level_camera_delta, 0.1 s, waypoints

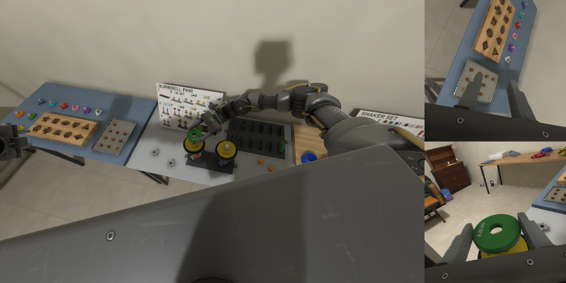R -83 573 343, -82 23 -52, -53 0 85, 70. L -707 468 264, -43 71 56, 6 -60 80, 40. Base. Head -14 62. Camera 860, 0 88 47, 100 0 0

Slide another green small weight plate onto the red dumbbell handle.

R490514496498499502490 L501499499500500500500 B500500500 E503498
